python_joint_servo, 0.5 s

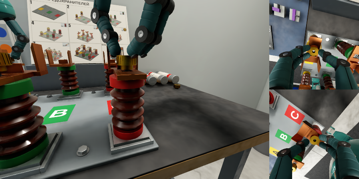R joints 124 65 -68 135 -67 90 71, 326 -105 158, 2 0 -100, -88 -47 -2, 25, tips 0 -21 145, 12 20 146, -12 21 147. L joints 123 48 -81 64 -77 95 -48, 621 136 151, -1 0 -100, -2 -100 0, 20, tips 0 19 146, 12 -18 146, -12 -18 147. Torso joints 392. Base. Camera 180 -43 142, 85 -44 -29, -46 -89 0
right.servo_j([2.171, 1.138, -1.180, 2.355, -1.171, 1.577, 1.237])
right.gripper.move(0.025)
right.move_thumb(0.000, -0.021, 0.145)
right.move_index(0.012, 0.020, 0.146)
right.move_middle(-0.012, 0.021, 0.147)
left.servo_j([2.152, 0.836, -1.413, 1.111, -1.341, 1.661, -0.841])
left.gripper.move(0.020)
left.move_thumb(0.000, 0.019, 0.146)
left.move_index(0.012, -0.018, 0.146)
left.move_middle(-0.012, -0.018, 0.147)
torso.move(0.392)
base.move(0.000, 0.000, 0.000)

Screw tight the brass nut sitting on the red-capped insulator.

right.servo_j([2.070, 1.098, -1.083, 2.360, -1.206, 1.641, 0.213])
right.gripper.move(0.018)
right.move_thumb(0.000, -0.019, 0.145)
right.move_index(0.012, 0.016, 0.146)
right.move_middle(-0.012, 0.016, 0.147)
left.servo_j([2.121, 0.832, -1.355, 1.110, -1.380, 1.692, -1.711])
left.gripper.move(0.002)
left.move_thumb(0.000, 0.013, 0.143)
left.move_index(0.012, -0.013, 0.145)
left.move_middle(-0.012, -0.013, 0.145)
